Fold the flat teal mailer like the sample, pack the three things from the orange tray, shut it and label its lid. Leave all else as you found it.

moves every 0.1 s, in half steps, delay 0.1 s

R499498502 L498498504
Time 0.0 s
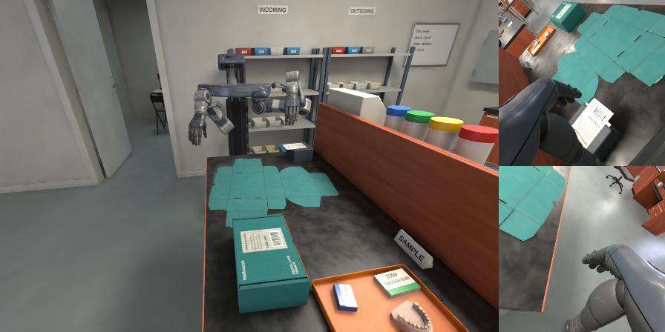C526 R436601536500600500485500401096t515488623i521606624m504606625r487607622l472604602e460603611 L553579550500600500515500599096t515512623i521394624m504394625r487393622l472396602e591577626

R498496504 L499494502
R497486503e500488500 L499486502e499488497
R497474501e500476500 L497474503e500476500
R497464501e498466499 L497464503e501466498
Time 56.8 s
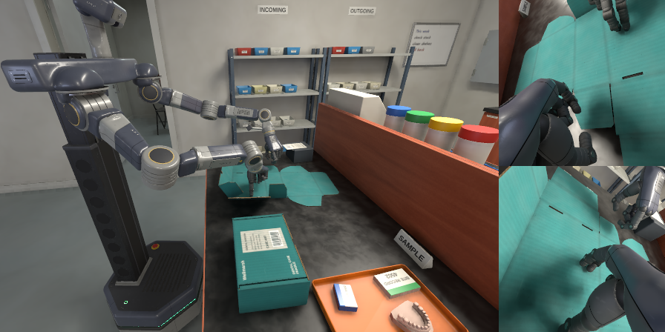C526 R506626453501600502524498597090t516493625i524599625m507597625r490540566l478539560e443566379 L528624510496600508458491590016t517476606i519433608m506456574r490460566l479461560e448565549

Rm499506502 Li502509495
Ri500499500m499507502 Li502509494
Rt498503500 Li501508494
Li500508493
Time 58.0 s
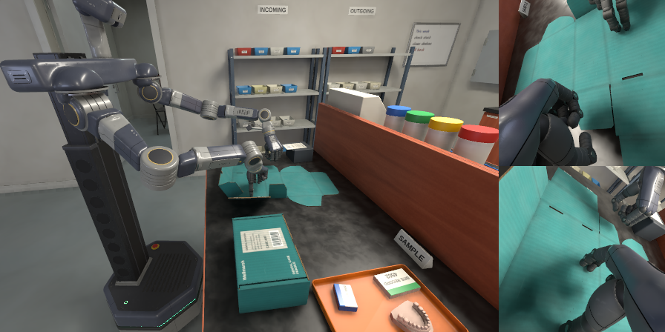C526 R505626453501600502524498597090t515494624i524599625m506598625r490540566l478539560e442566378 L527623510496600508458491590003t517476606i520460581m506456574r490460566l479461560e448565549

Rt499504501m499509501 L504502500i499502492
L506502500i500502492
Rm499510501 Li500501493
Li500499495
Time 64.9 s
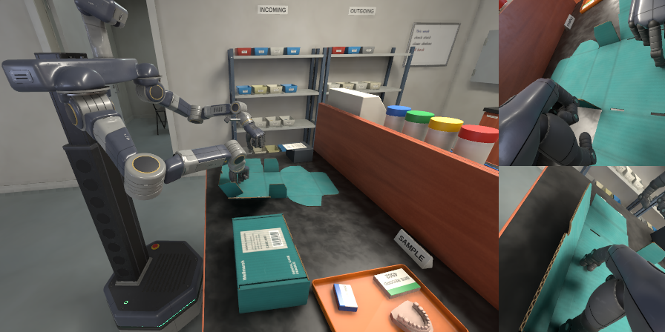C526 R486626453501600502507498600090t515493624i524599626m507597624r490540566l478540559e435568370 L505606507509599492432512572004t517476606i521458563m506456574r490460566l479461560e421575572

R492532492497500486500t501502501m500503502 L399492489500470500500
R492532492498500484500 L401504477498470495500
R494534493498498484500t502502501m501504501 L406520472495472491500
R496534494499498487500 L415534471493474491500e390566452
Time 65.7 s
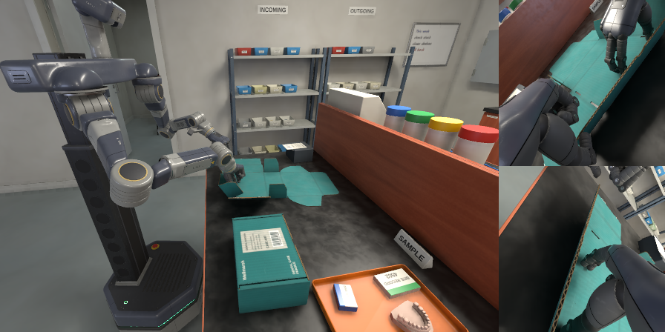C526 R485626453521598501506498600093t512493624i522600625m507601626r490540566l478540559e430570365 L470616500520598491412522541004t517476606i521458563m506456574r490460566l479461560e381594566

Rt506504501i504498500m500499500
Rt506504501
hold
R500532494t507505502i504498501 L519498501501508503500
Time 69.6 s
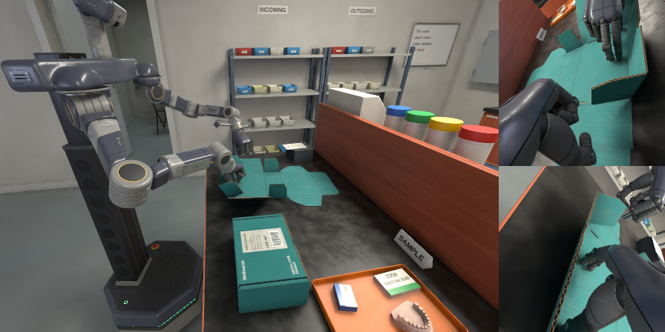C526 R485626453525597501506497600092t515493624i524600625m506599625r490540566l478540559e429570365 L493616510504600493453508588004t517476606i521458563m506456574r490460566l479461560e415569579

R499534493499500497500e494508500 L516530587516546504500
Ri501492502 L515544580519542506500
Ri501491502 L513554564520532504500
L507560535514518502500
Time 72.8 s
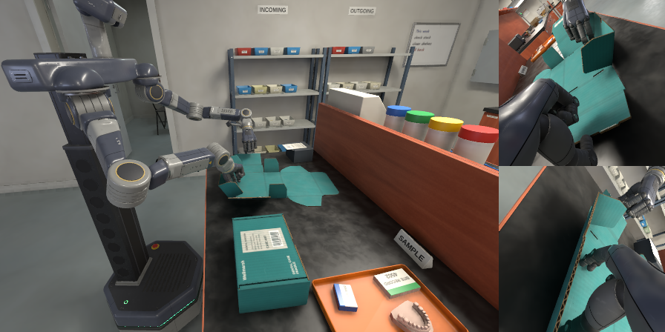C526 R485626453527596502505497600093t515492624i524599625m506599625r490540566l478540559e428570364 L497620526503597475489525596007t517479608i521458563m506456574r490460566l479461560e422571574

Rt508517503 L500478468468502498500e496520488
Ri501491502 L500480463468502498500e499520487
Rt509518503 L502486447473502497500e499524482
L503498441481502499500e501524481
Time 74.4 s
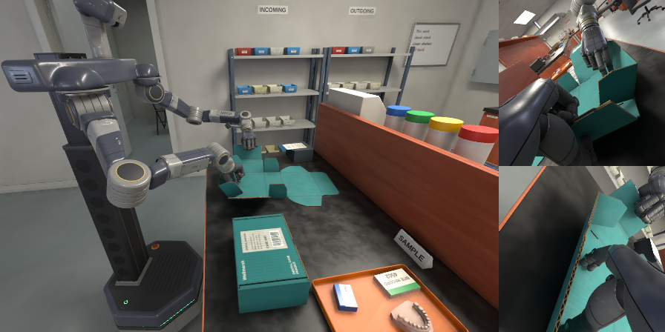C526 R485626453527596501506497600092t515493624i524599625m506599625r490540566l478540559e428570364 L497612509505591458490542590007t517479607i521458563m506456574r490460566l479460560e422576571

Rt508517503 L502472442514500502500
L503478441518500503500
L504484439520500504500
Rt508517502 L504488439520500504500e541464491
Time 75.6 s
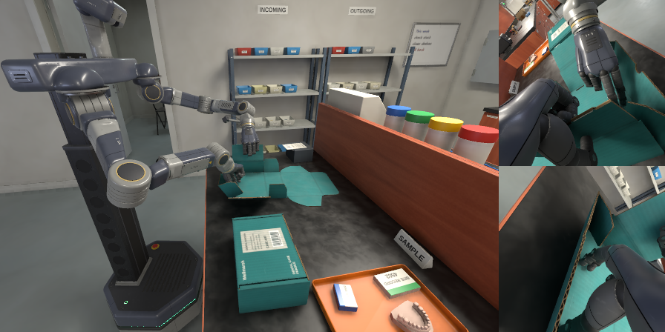C526 R485626453527596501506497600092t515493624i524600625m506599625r490540566l478540559e428569364 L498605481502599489490511599007t517479608i521458563m506456574r490460566l479460560e441560564

L501496539487498499500
L500496580477498499500
Rt508518503 L497506596471500497500e430548538
L498518594469500496500e435548525
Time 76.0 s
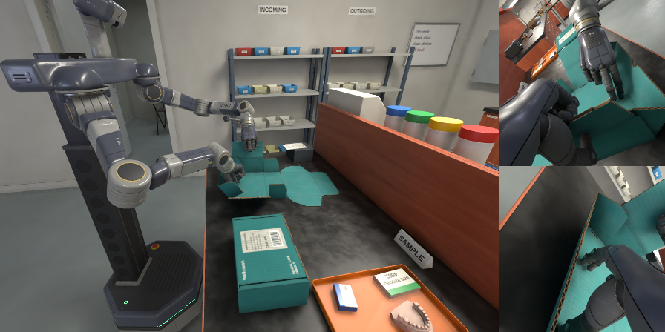C526 R485626453527596501506497600092t515493624i524600625m506599625r490540566l478540559e428569364 L497604491503597478489522597005t517477607i521458563m506456574r490460566l479461560e434565568

Ri500487502 L500534589468500498500e444550509
L501542582470500499500e459544500
L500530584477500497500e473526502
L500506589486500498500e484502508
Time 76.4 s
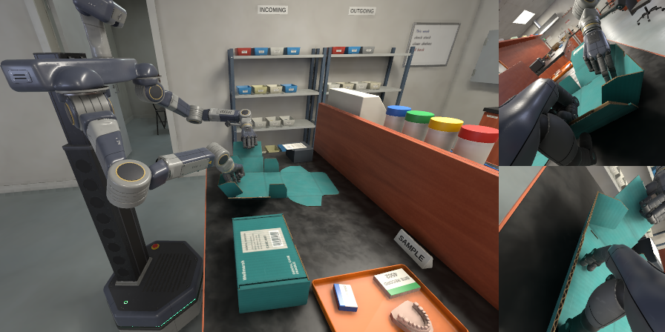C526 R485626453527596501506497600091t515493624i523600625m506599625r490540566l478540559e428569364 L497611510505590456490544589004t517476606i521458563m506456574r490460566l479461560e422575571

L501478582502500501500e494476519
L502456568516500502500e503456529
Ri501487502 L519446532520502504500e525448519
Rt508517502 L538444496520504504500e549444501
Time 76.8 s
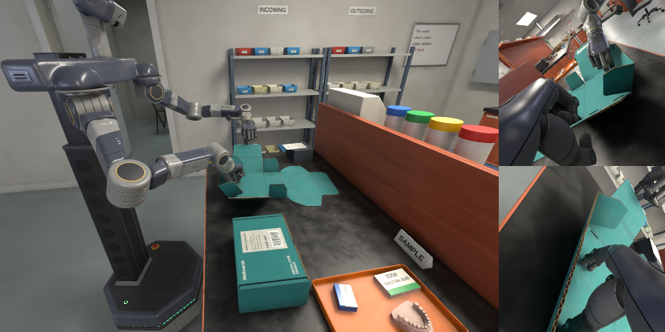C526 R485626453527596501506497600091t515493624i523600625m506599625r490540566l478540559e428569364 L497605527505591459490542590004t517476606i521458563m506456574r490460566l479461560e420571575

L548444479521506502500e558440489
L549446477521504502500e558438485
Ri501486502 L546446478521504502500
Rt509517503 L543448481519504501500
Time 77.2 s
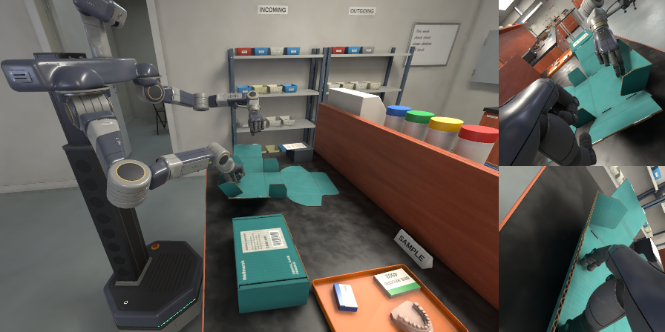C526 R485626453527596501506497600092t515493624i524600625m506599625r490540566l478540559e428569364 L507593524502596473493527596004t517476606i521458563m506456574r490460566l479461560e432558574

L527468487511502500500
Rt509518503 L509490495
hold
hold
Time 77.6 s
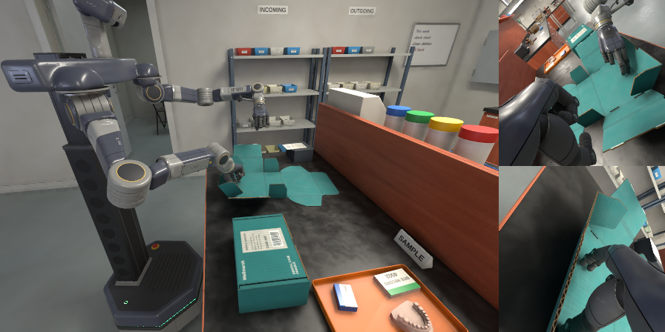C526 R485626453527596501506497600092t515493624i524599625m506599625r490540566l478540559e428569364 L511587522501598480494520598004t517476606i521458563m506456574r490460566l479461560e439550570

hold
hold
Lt499500501i500502504m500500501
Rt508518502 Lt500505508i499506525m499499511
Lt500517516i501487552m499487533
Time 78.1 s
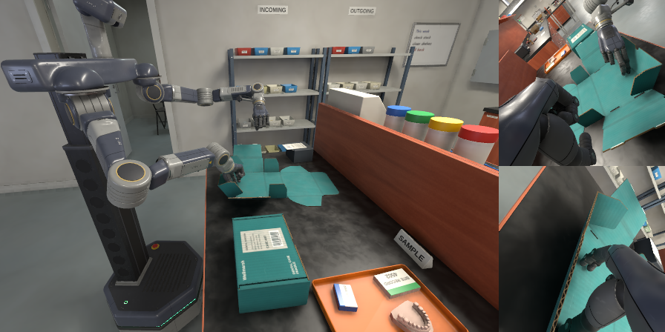C526 R485626453527596501506497600092t515493624i524599625m506599625r490540566l478540559e428569364 L511587522501598479494521598003t516476607i521460566m506456575r490460566l479461560e439551570

Lt499529516i503448557m499456547
Lt499528509i504430533m501443537
Lt499519500i502452508m501457516
Rt508518503 Li500481497m501476502
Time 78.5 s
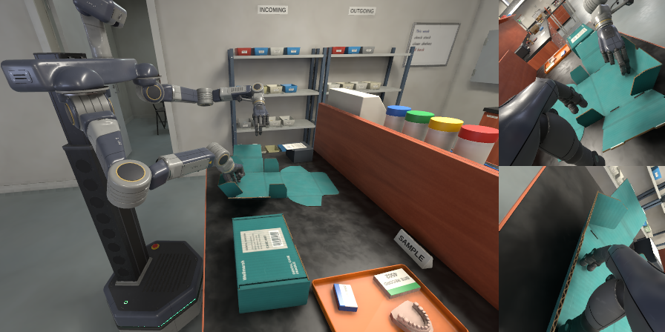C526 R485626453527596501506497600092t515493624i524599625m506599625r490540566l478540559e428569364 L511587522501598479494521598085t515507625i524405627m506409626r490460566l479461560e439551570

Lt500503499i500494498m501490499
hold
L506504492t500492501i500502500m500504500
L526512463t500484501i500511500m500512500
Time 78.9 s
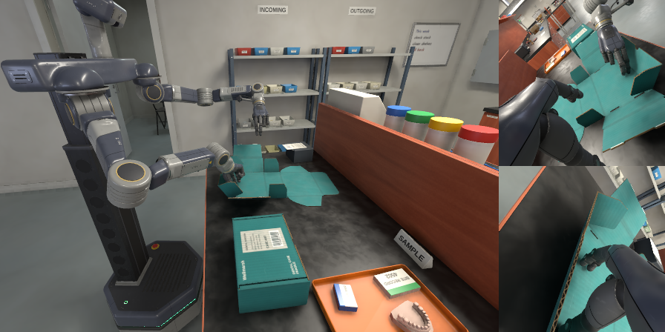C526 R485626453527596501506497600092t515493624i524599625m506599625r490540566l478540559e428569364 L511587522501598479494521598096t515511623i524397625m507394625r490460566l479461560e439551570

L547522433501500498500t500485501m500513500
L551532417505500493500t500488500i500506499m500512500e544498445
L548540416508500486500t500488500i500508499m500512500e532502453
L540548419513500475500t500494500i500511500m500512500
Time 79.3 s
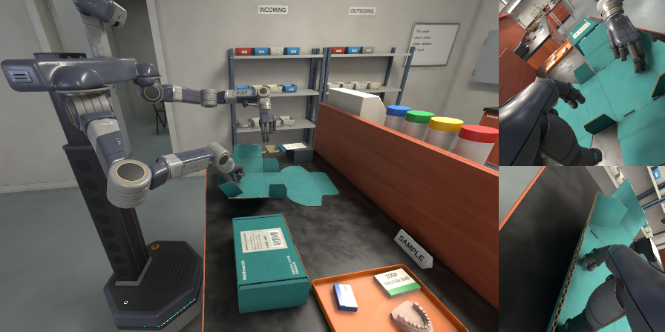C526 R485626453527596501506497600092t515493624i524599625m506599625r490540566l478540559e428569364 L521592507504598482495518598070t515494624i523408626m506410625r490460566l479461560e446551561

L530552428517500468500t500495500i500511500m500506500
Ri500486503 L516534457511500479500t500497500i500505500m500505500
L506512485i500504500m500503500
Li500501500m500502500
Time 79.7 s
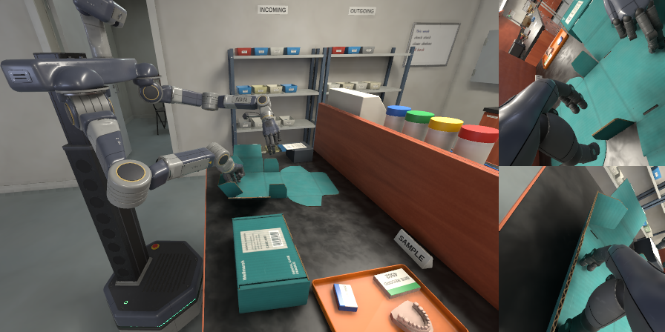C526 R485626453527596501506497600091t515493624i524599626m506599625r490540566l478540559e428569364 L527601495520597490498510599052t515487624i523420626m506420625r490460566l479461560e449554555

Lt500490499i500506499m500505499r500500498l500499498
L500504500t500498500i500501500m500501500r500499500l500500499
Ri501486501 L505520498t500499500i500503500m500503500r500500501
L508538497t500497500i500504500m500504500l500500501
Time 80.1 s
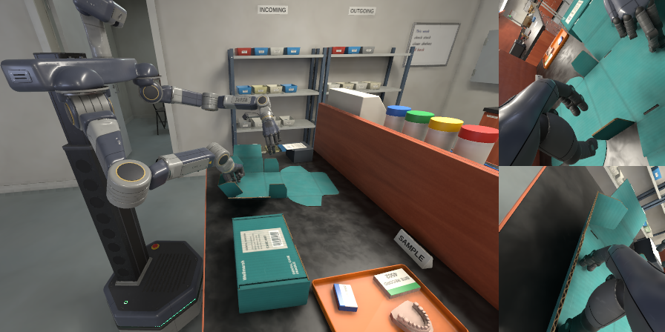C526 R485626453527596501506497600091t515493624i523599626m506599625r490540566l478540559e428569364 L527601495521597490498511599043t515481624i523423625m506423625r490460565l478461559e449555555

L509546495t500496500
L510544496501500498500t500496500i500505500m500504500
L510544496t500496500i500504500m500504500e507510483
L510542496t500496500i500504500m500504500
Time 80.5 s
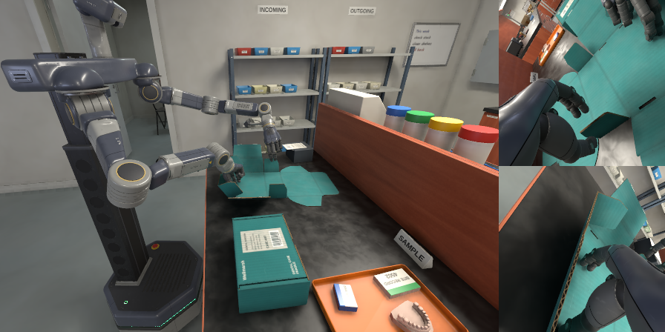C526 R485626453527596501506497600092t515493624i524599625m506599625r490540566l478540559e428569364 L529611494521597490498511599035t515478624i523429625m506428625r490460566l478461560e449559552

L506526496502500501500t500496500i500504500m500504500
L502508496504500502500t500496500i500504500m500504500
Rt508518502 L501500498504500500500t500496500i500504500m500504500
L502500496504500500500t500496500i500504500m500504500
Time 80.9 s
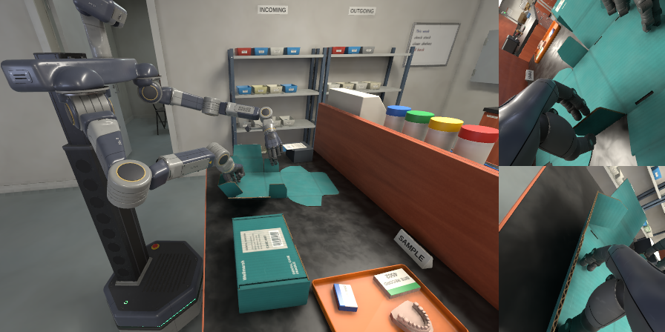C526 R485626453527596501506497600092t515493624i524599625m506599625r490540566l478540559e428569364 L529615494521597492498509600025t515474624i523434625m506433625r490460566l478461560e450559549

L502500496504500500500t500496500i500504500m500504500
L502502496504500500500t499496500i500504500m500504500
L502502496504500502500t499496500i500504500m500504500
L502500496504500502500t500496500i500504500m500504500
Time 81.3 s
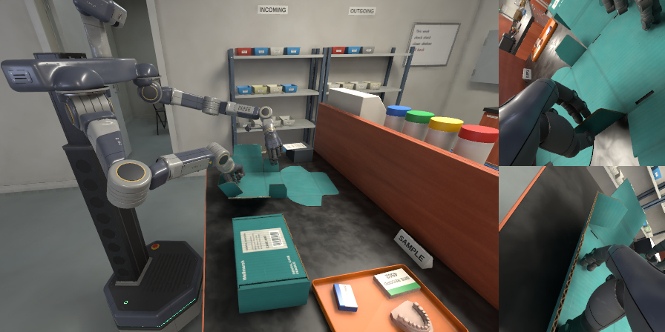C526 R485626453527596501506497600092t515493624i524599625m506599625r490540566l478540559e428569364 L530616493521598495498506600015t515469624i523439625m506438625r490460566l478461560e451559549

L501500498504500500500t500495500i500504500m500504500
L501500498504500500500t500495500i500505500m500504500
Rt509518503 L501500498504500500500t500495500i500505500m500504500
L502500496t500495500i500505500m500504500
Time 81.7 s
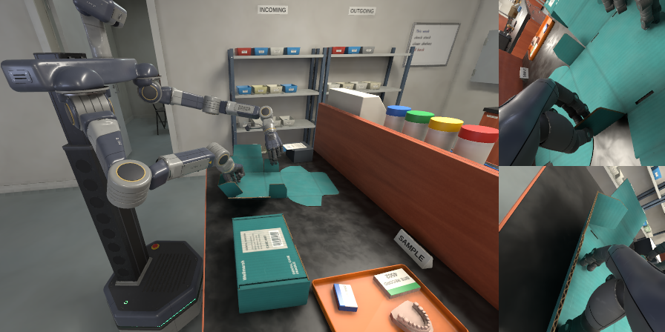C526 R485626453527596501506497600092t515493624i524600625m506599625r490540566l478540559e428569364 L530615493521598498498502600005t515464625i523444625m506443625r490460566l478461560e452558548

Ri500485503 L502502496504500502500t500495500i500505500m500505500
L499500497504500500500t500500499i500501500m500505500
L488494497507500488500t500495498i500502499m500501499r500500499
L476488496508498475500t501489496i499504498m500502498r500500497l501500498
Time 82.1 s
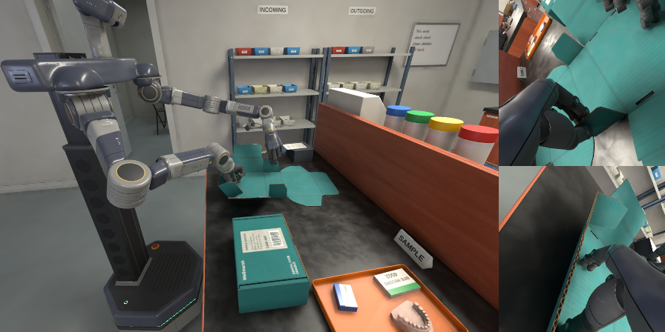C526 R485626453527596501506497600091t515493624i524599626m506599625r490540566l478540559e428569364 L529615492523597501498499600001t515463625i524447626m506447626r490460566l478461560e452557548

L466486494506498470500t502484494i499506497m499503497
L463488496501500470500t502486495r500500497l501500497e457504562
Ri501485501 L462492497501500472500m499505498r500500497
L460496497500500474500t503488496i498507497r500500497l501500498
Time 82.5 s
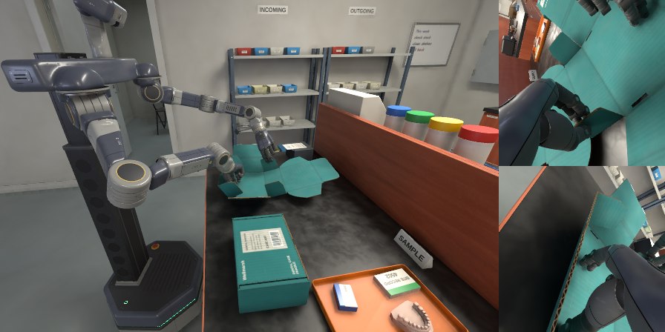C526 R485626453527596501506497600091t515493624i524599626m506599625r490540566l478540559e428569364 L523612492544590505496496600000t514460624i524447625m506446625r490460563l479461557e444558561

L458500496499500476500r500500497l501500498
L458504496499500480500
Ri499485502 L460506497499500487500t504487496i498507498r500500497l500500498
L462510497499500493500
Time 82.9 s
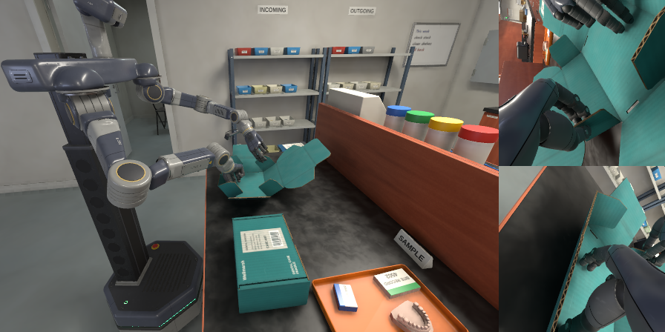C526 R485626453527596502506497600092t515493624i525599625m506599625r490540566l478540559e428569364 L516611492559580505495497600000t513461624i524447625m506447625r490460560l479461555e435560570

L467514497499500502500r500499497l500500498e484504513
Rt509518502 L468518498500500511500e492498508
L472520499498500521500e502496501
L477520499496498531500t505487495r499499499l500499499
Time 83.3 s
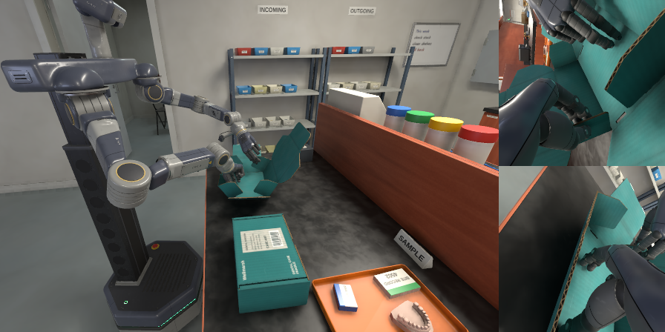C526 R485626453527596501505497600092t514493624i524599625m506599625r490540566l478540559e428569364 L508613491558582504495499600000t513460624i523447626m506447625r490460557l479460552e431561573

L485518500498500536500
L491518501499500534500
Rt510519503 L492522499497500527500t505487496i498508497r500498499l500499499
Ri499485503 L494524500498500521500
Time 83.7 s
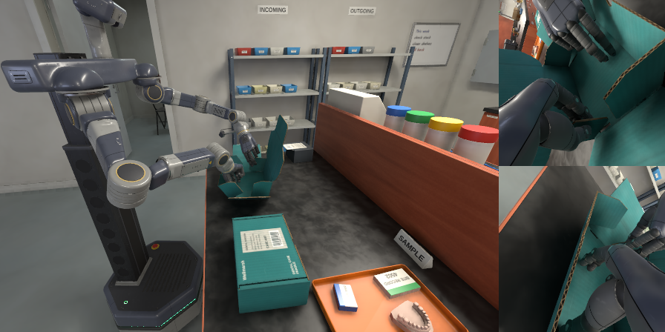C526 R485626453527596501505497600092t514493624i524599625m506599625r490540566l478540559e428570364 L505616492538593502494500600000t514460624i523447626m506447625r490459556l478459552e433560572

L497518501
hold
hold
R505506493497502523500t506513501i500489501m500496500
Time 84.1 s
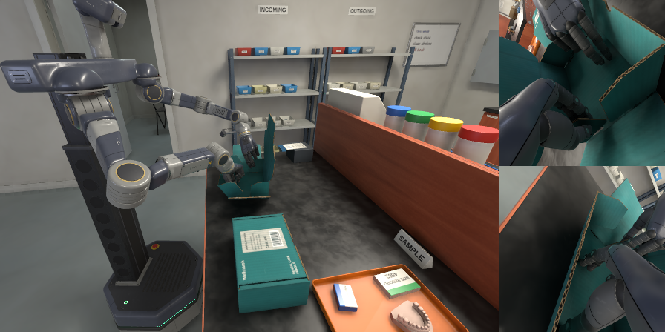C526 R485626453527596501505497600091t514493624i524599626m506599625r490540566l478540559e428570364 L503618491532595502494500600000t515460624i523447626m506447625r490457556l478459551e434561570

R508472492498500542500t502514500i500487500m500488500
R512438496501498539500t499508499i501492499m500488500 L502508501501500503500
R515410495504498528500t496507499i500494499m500488500e536452513
R514404493505498513500t498504499i500491499m500489500e526452504
